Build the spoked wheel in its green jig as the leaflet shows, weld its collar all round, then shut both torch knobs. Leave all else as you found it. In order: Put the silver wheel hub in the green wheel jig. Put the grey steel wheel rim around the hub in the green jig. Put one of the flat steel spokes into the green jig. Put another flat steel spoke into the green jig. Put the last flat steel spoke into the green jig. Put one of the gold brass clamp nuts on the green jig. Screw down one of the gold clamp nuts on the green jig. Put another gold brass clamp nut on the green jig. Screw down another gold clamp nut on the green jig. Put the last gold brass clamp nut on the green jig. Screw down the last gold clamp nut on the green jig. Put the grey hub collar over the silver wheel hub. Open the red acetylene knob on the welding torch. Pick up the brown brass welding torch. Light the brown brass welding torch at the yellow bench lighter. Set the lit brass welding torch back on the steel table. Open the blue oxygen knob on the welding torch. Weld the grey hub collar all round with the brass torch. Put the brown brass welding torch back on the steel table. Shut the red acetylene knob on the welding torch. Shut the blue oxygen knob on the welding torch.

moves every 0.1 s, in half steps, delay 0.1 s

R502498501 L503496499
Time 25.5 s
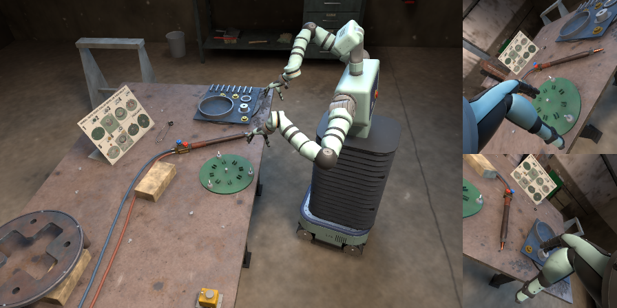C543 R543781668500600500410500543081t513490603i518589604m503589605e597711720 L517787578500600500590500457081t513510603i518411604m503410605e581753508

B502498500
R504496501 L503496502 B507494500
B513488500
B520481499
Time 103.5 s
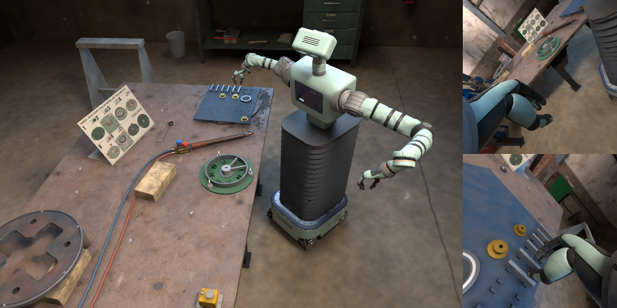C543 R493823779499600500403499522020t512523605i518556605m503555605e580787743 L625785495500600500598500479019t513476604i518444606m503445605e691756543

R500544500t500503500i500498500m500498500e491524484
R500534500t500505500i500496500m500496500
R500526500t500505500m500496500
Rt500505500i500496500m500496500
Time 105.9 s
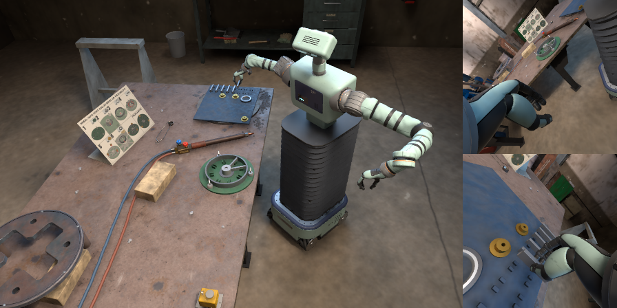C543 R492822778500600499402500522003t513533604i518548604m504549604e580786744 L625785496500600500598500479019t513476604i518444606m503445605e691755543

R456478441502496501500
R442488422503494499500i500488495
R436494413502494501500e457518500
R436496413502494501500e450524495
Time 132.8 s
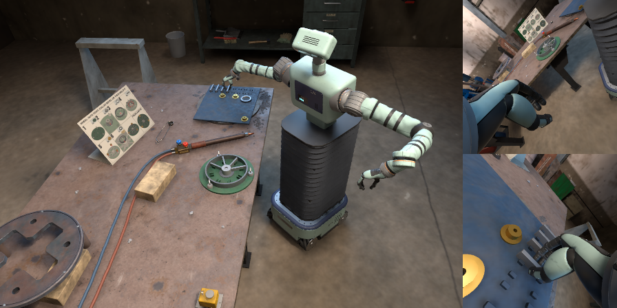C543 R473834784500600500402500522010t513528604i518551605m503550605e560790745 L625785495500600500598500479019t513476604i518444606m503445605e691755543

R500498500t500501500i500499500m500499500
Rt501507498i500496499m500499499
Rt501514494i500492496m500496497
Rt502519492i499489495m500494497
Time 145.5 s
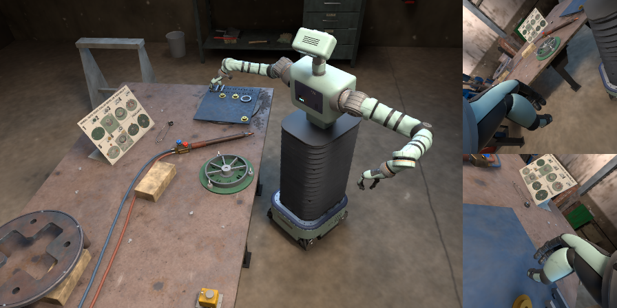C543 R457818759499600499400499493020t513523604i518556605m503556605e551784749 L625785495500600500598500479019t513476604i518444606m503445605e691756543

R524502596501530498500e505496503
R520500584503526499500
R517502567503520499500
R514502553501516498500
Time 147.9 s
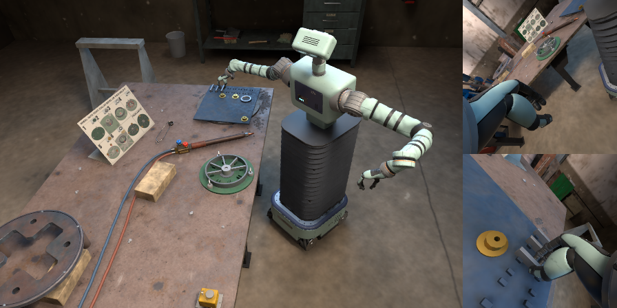C543 R464834788500600500402500522006t513529604i518548605m503548606e549787747 L625785495500600500598500479019t513476604i518444606m503445605e691756543

Rt502522490i499487493m501491495
Rt502519492i499489495m501492496
R500482500i499489495
R501466498
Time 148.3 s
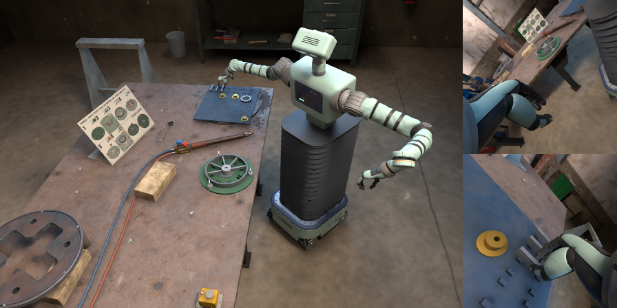C543 R464833788500600500402500522003t513532604i517547604m504547605e549787747 L625784496500600500598500479019t513476604i518444606m503445605e691756543

R501458498
R500456500t501517493i500489496
R502462501
R500472500t501516494i500490496m500493497
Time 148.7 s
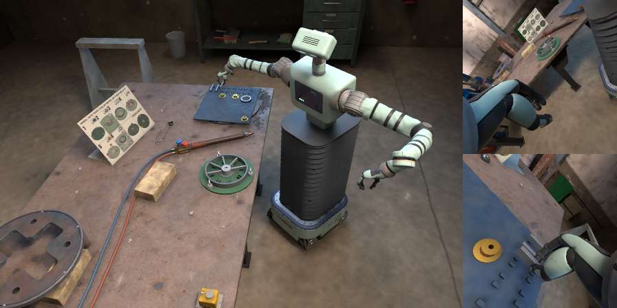C543 R464824788500600500402500522003t514532604i518547605m504547605e551783749 L625785496500600500598500479019t513476604i518444606m503445605e691756543

R500482500t501515494e498500499
Rt501514494i499491496e497504498
Rt500513495i499492497m500494497
hold
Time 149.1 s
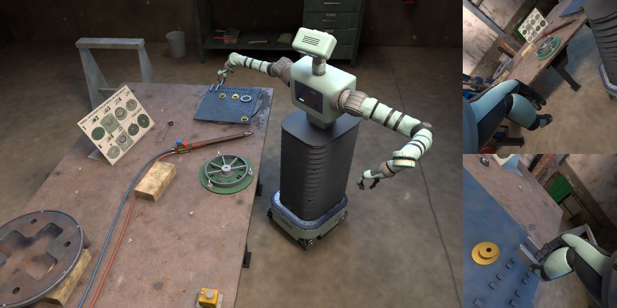C543 R464823788500600500402500522003t513531604i517547605m504546605e551783749 L625785496500600500598500479019t513476604i518444606m503445605e691756543

R499494497
R496484481
R491474460t500512496i500492497
R486478432500502500500
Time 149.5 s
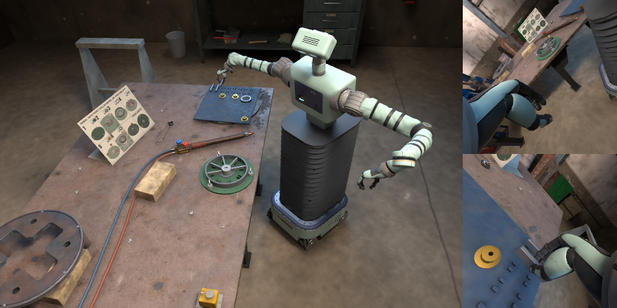C543 R463820783500600500402500522003t513531604i517547605m504546605e552783750 L625784496500600500598499479019t513476604i518444606m503445605e691756543

R479486410499504502500m500495498
R475492401497504501500i499493497
R475496398497504501500
R475498398496504502500t500511496i499494498e487524484
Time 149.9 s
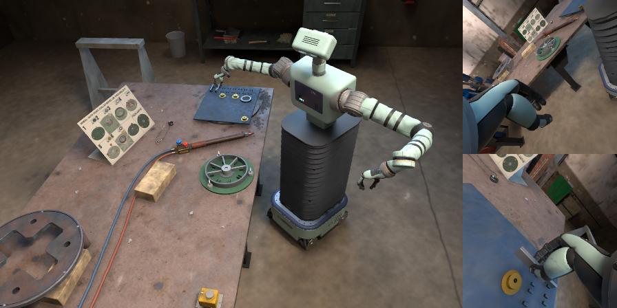C543 R458818762499600499403499526003t513531604i517547605m503546605e553785748 L625785495500600500598499479019t513476604i518444606m503445605e691756543

R475498398e479526481
R475496398497502501500
R476496397497504501500t500510496
R478496398496504502500
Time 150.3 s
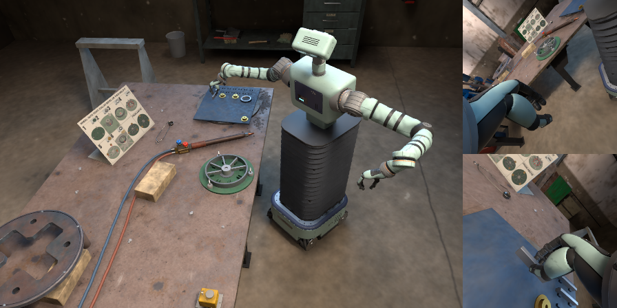C543 R452819739498600498404499528003t513531604i517547605m503546605e547790744 L625785495500600500598499479019t513476604i518444606m503445605e691756543

R482496398
R487498399497502501500
R489498398497504501500t500511496
R493496396497504501500i500493497e459528460
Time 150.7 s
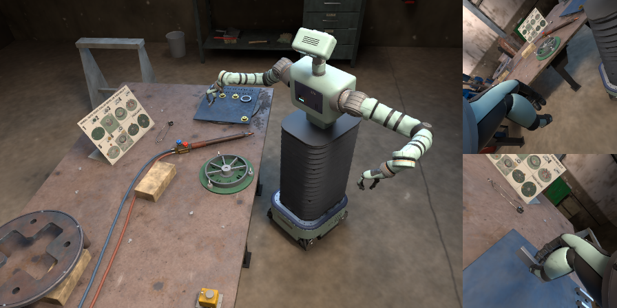C543 R448819716497600497405498531003t513531604i517547605m503546605e538795738 L625785495500600500598499479019t513476604i518444606m503445605e691756543

R498496397497504501500
R499496398497502501500
R502496397497502501500t500512496
R502496397496504502500
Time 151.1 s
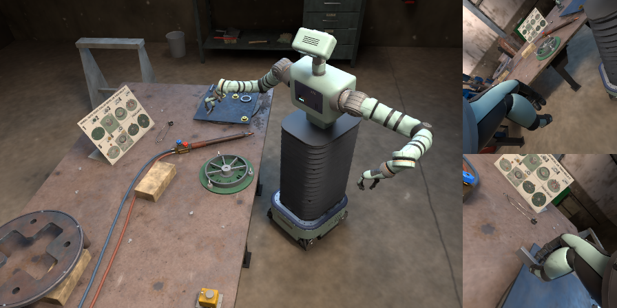C543 R448819692496600495406498534003t513531604i517547605m503546605e529801727 L624785495501600500598499479019t513476604i518444606m503445605e691755543

R502498397t500513495i500493497
R502496397497502501500
R502496397496504499500
R502496397496504499500
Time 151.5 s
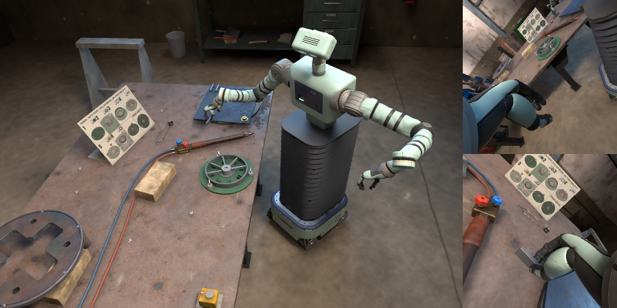C543 R448819669495600493407498537003t513531604i518547605m503546605e520808710 L624785495501600500598499479019t513476604i518444606m503445605e691755543

R502496397497502501500
R502496397496502502500
R504498399496504502500e478506415
R508498399497504501500e482502416
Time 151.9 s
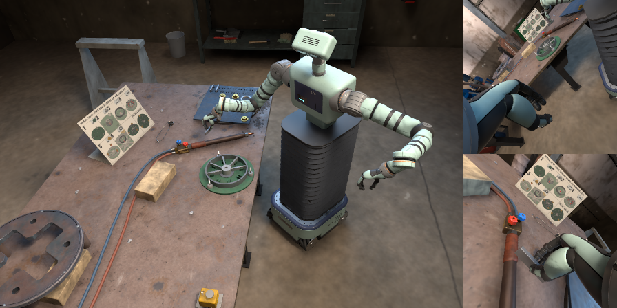C543 R448819645494599492408498539003t513531604i518547605m503546605e515811690 L625785495500600500598499479019t513476604i518444606m503445605e691756543

R513496400497504501500e489498413
R518496399e495494415
R521498401496502502500e499492420
R524498400496504502500e502490422
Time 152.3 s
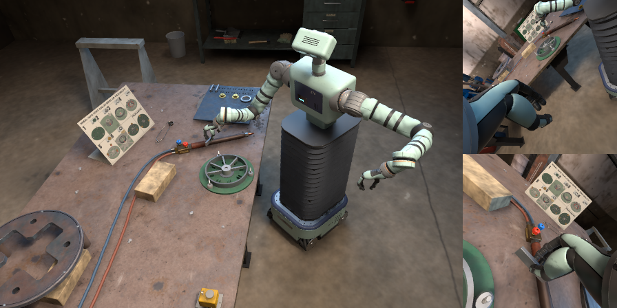C543 R451819622493599491409498542003t513531604i518547605m503546605e513810671 L625785495500600500598499479019t513476604i518444606m503445605e691756543

R526496401497504501500e504484420
R526496401497504501500e505480421
R526496401e505474426
R528496403496502502500e505470426
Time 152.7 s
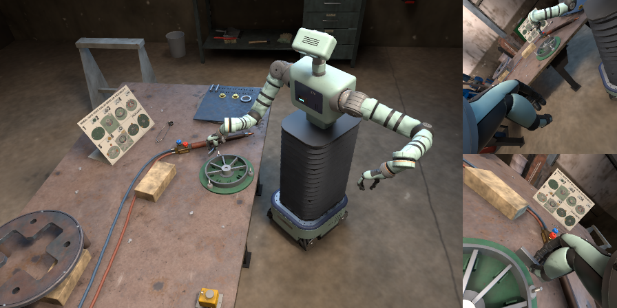C543 R457819596492599490411498545003t513531604i518547605m503546605e514805653 L625785495500600500598499479019t513476604i518444606m503445605e691756543

R526496404496504502500e505466428
R525500413e503462435
R522502425496502499500e503462446
R516506441494502501500e502468458
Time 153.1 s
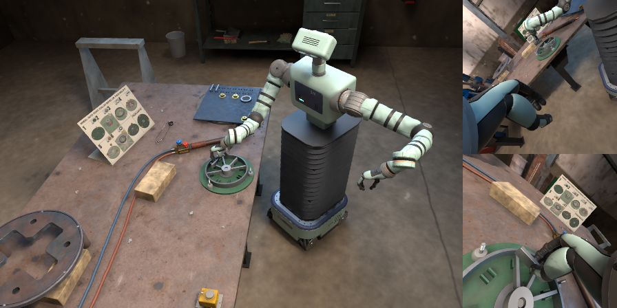C543 R462819579491599489412498547003t513531604i518547605m503547605e516797639 L625785495500600500598500479019t513476604i518444606m503445605e691755543

R512510455e501474467
R509516470t500512496m500494497e499482477
R506520485e496490488
R503520495498500499500
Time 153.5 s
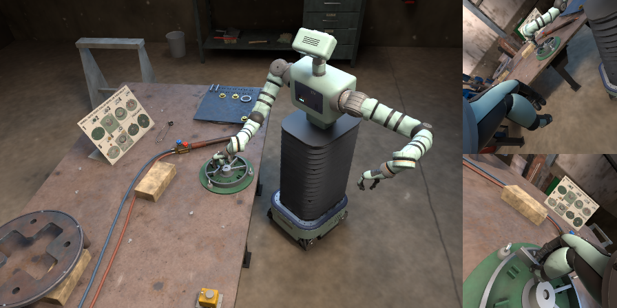C543 R464824570490599488412497547003t513531604i518547605m503546605e516793634 L625785495500600500598500479019t513476604i518444606m503445605e691756543

R502514501
R499506504
R499500504
hold
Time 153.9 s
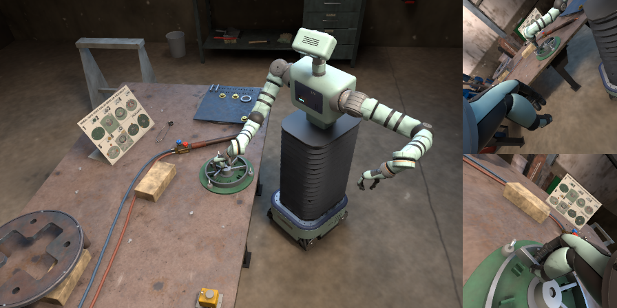C543 R464826570491599487412498547003t513531604i518547605m503546605e516793634 L625785495500600500598500479019t513476604i518444606m503445605e691756543

Rt500511496i499494498
hold
hold
hold
R501496506500502500500
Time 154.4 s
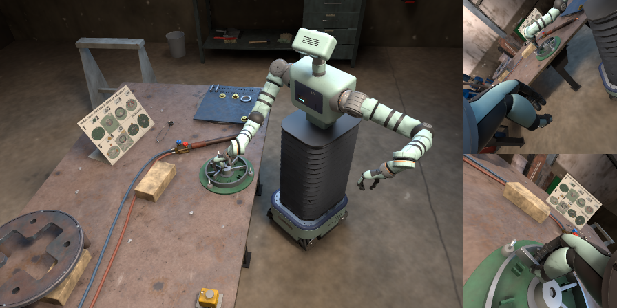C543 R464826570491599487412498547003t513531604i518547605m502546605e516794634 L625785495500600500598500479019t513476604i518444606m503445605e691756543

Rm501495497
hold
Rm501495498
hold
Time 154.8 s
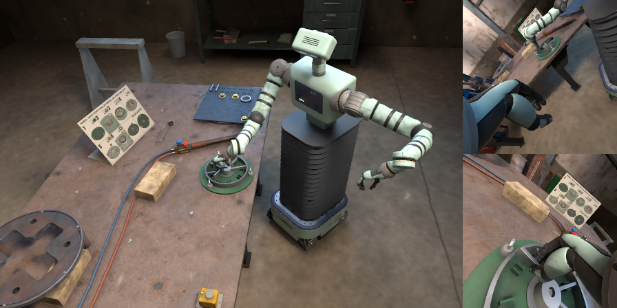C543 R464826571491599488412498548003t513531604i517547605m503546605e516794634 L625785495500600500598500479019t513476604i518444606m503445605e691756543

R499498504496498502500
R500500507491496506500
R500506507491496506500
R502514504
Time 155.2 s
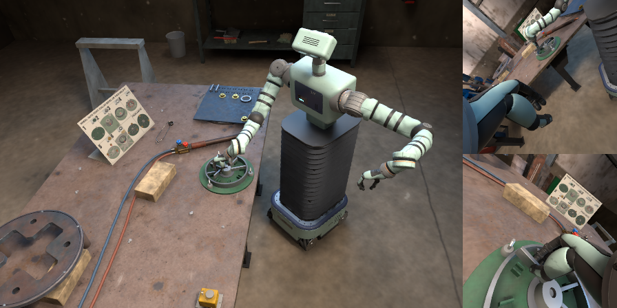C543 R464827571488598483412497547003t513531604i517547605m503546605e516796638 L625785495500600500598500479019t513476604i518444606m503445605e691756543

R504512505
R504506508
R503502507504500498500
R499504502513500492500
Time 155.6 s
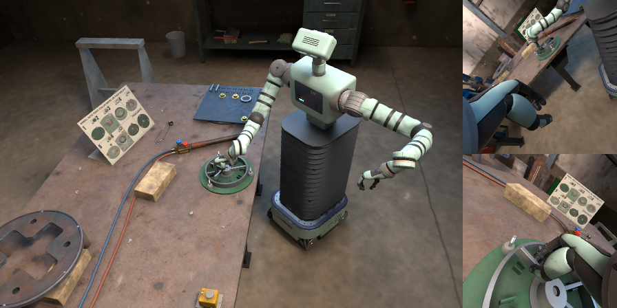C543 R464830572488598483411497546003t513531604i518547605m503546605e516797638 L625785495500600500598500479019t513476604i518444606m503445605e691756543

R498506499518500488500
R499508497515500488500
R500510500509500494500
R499512502504500498500
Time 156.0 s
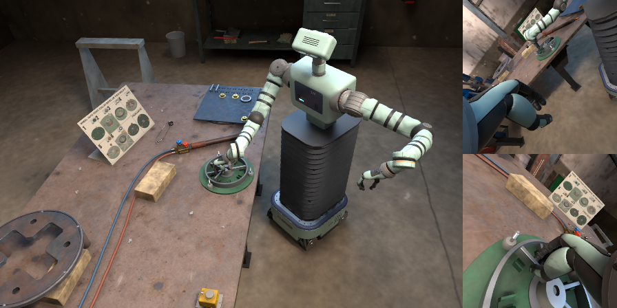C543 R464832571496600494411499546003t513531604i518547605m503546605e516792633 L625785495500600500598500479019t513476604i518444606m503445605e691756543

R501514503
R501514503
R499510502
R501502503
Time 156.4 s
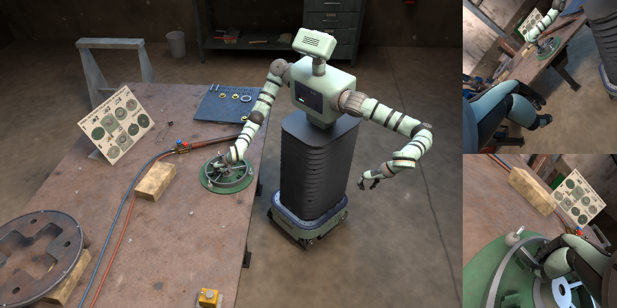C543 R464836571496600496411499546003t513531604i517547605m503546606e515791632 L625785495500600500598500479019t513476604i518444606m503445605e691756543

hold
hold
Rt500508498i500496499m500496498
Rt500503499i500499499m500499499
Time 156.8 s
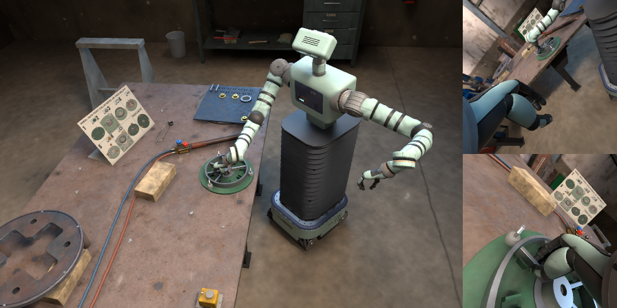C543 R464836571496600495411499546004t513530604i518547605m503546605e515791632 L625785495500600500598500479019t513476604i518444606m503445605e691756543

Rt500499500i500501500m500501500
R502496501t500499500i500502500m500502500
R501472503t500499499i500503500m500502500
R500444507t500498500i500503500m500503500
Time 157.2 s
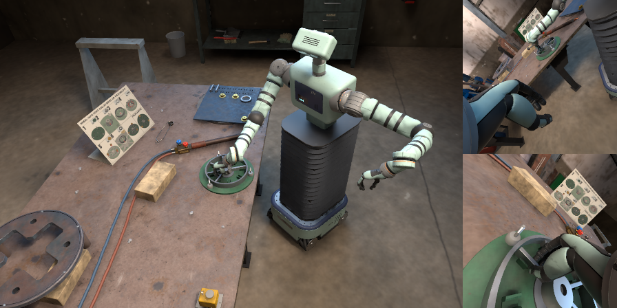C543 R464834571496600495411499546007t513529604i518549605m503548605e516791632 L625785495500600500598500479019t513476604i518444606m503445605e691756543

R496428527t500495500i500506500m500507500e494510515
R490426551500498500500m500507500
R482444577i500504501
R477468598503498499500
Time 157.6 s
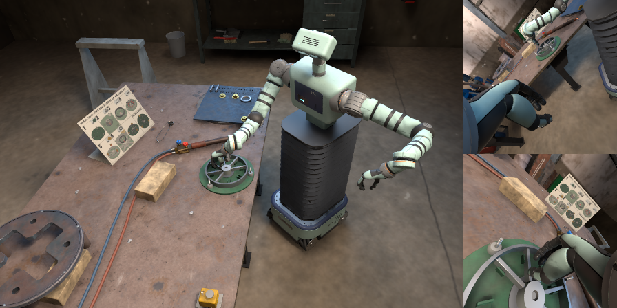C543 R462820581496600494411499545018t513524604i518554605m503555605e515797639 L625785495500600500598500479019t513476604i518444606m503445605e691756543

R477486605503496499500
R476496607t500499500e494538573
R476498607503498499500e490532575
R475498608503496499500e492526576
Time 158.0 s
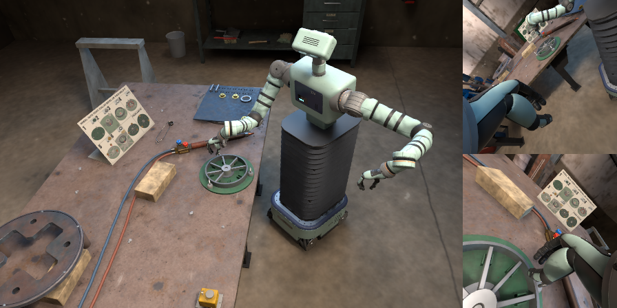C543 R456818604497600495410499543019t513524604i518555606m503556605e514806655 L625785495500600500598500479019t513476604i518444606m503445605e691756543

R475500608e496522577
R476498607503498499500e496516577
R478498606503496499500e496514580
R481500606e497510583
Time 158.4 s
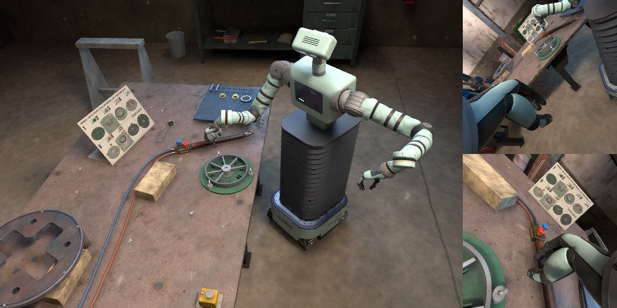C543 R451818627497600496408499540019t513523604i518555606m503556605e514810673 L625785495500600500598500479019t513476604i518444606m503445605e691756543

R484498605501498498500e500506585
R488498606501496498500
R490498607
R492498608503498499500
